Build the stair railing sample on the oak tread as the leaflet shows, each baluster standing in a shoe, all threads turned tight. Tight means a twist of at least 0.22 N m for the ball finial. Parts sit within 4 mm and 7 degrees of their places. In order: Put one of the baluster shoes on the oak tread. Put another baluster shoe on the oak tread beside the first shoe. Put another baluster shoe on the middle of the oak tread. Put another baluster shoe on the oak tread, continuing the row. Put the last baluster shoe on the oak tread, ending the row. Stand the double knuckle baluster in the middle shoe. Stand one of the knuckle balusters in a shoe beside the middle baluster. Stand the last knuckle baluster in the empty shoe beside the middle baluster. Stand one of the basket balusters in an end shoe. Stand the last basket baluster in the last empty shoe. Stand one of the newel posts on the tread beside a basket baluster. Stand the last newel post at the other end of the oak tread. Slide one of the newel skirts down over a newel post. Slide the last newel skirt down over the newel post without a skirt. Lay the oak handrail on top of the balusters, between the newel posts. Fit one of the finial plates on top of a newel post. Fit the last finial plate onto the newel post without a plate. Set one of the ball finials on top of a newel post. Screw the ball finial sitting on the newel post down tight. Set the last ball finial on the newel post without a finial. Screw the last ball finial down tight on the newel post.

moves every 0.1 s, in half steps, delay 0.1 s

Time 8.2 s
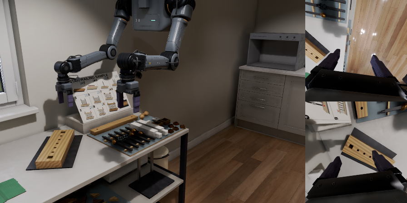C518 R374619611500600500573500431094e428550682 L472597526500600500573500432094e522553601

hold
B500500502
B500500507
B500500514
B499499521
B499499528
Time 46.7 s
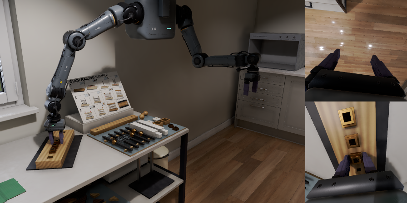C518 R369663576501600499401501489041e398525595 L654609640500600500575500566094e584565696

R535452514501496502500
R572468530500492500504
R595480539500488500500 L502498501
R598486540500488500500
R600490540502488499500
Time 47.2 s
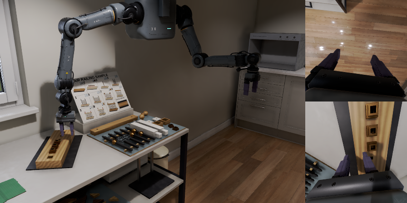C518 R385653582500600499402499482041e397509588 L654609640500600500575500566094e584565696

R602492541502488499500
R602492541500488500500
R600492542500488500500
R600494542501488498500
R600496542501488498500
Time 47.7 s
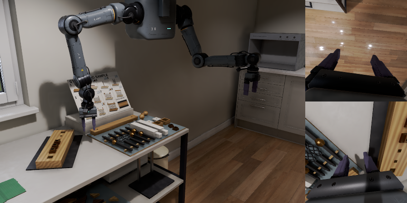C518 R413651593500600499404499471045e398506585 L654609640500600500575500566094e584565697

R600496542500488500500
R602496541500488500500
R602498541500488500500
R600500542500488500500
R600500542500488500500e522556505
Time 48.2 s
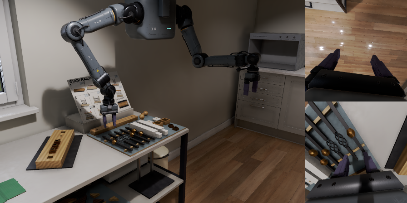C518 R440650605500600499408500460045e400514587 L654609640500600500575500566094e584565697

R600500540500488500500
R602500539502488499500
R600502542502488499500
R600504542500488500500
R602504541500488500500
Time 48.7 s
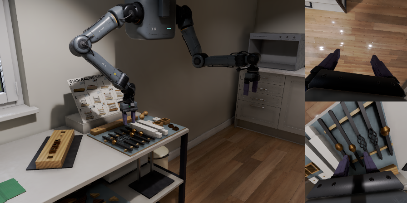C518 R471650617500600500414500448045e410536590 L654609640500600500575500566094e584565697

R602504541500488500500
R600506542500488500500
R600508542501488502500
R600508542501488502500
R602508541500488500500
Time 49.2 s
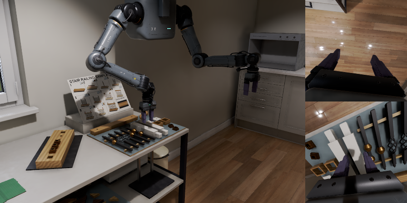C518 R496651627500600500420500440045e425553596 L654609640500600500575500566094e584565697

R600510542500488500500
R600510540500488500500
R600510540500488500500
R598510540500488500500
R593510539500490500500
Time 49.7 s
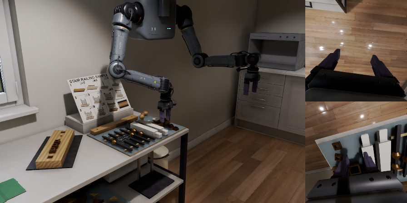C518 R524654638500600500428500431045e450567606 L654609640500600500575500566094e584565697

R575508532500492500500
R551506522500494500500
R528504511500496500500
R514502507
R507500502
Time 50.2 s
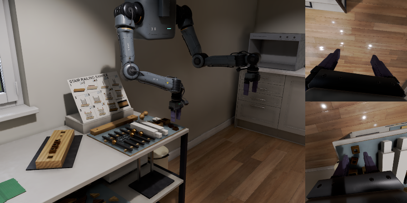C518 R539656644500600500432500426045e468570612 L654609640500600500575500566094e584565697

R502500499
hold
hold
R500518500
R498538501
R498552501
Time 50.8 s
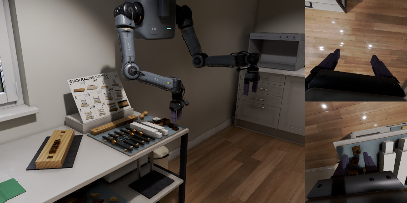C518 R540658644500600500432500426045e470570612 L654609640500600500575500566094e584565696

R498560501
R499552498499498498500
R499538498
R498520499
R500506500
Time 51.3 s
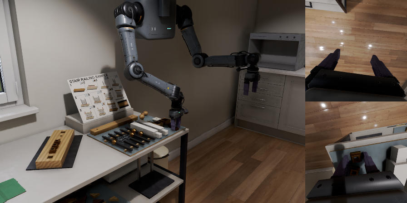C518 R539672644500600500433500426045e475569612 L654609640500600500575500566094e584565697

hold
R500500500500500500476
hold
hold
hold
hold
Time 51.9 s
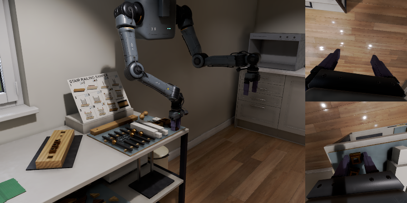C518 R539672644500600500433500426032e475569611 L654609640500600500575500566094e584565696

hold
hold
hold
R500476500e484502500
R498448501
R487428497500502500500
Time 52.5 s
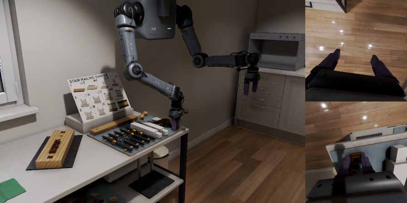C518 R539669644500600500433500426031e473570612 L654609640500600500575500566094e584565696

R471420491500504500500
R439440479501508502500
R411468468501512502500
R400482465500512500500
R398486465500512500500
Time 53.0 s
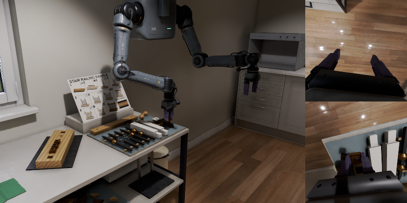C518 R521653638501600500427501432031e450567606 L654609640500600500575500566094e584565696

R398488467501512502500
R398490467501512502500
R398492467500512500500
R398492465500512500500
R398492465500512500500
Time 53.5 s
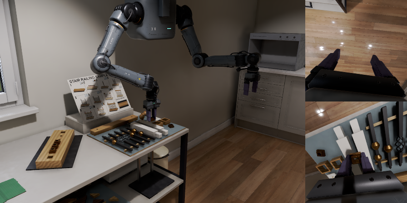C518 R496650630500600500420500440031e430557598 L654609640500600500575500566094e584565696

R400492467500512500500
R400494467500512500500
R398494467500512500500
R398496465500512500500
R400496465500512500500
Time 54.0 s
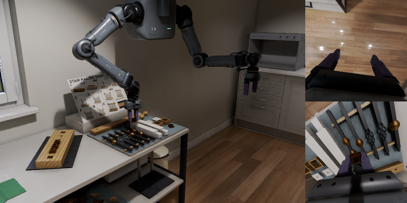C518 R468648621500600500414500449031e411537590 L654609640500600500575500566094e584565696

R400498467500512500500
R398498467499512498500
R398498465499512498500
R398500465500512500500
R400502467500512500500
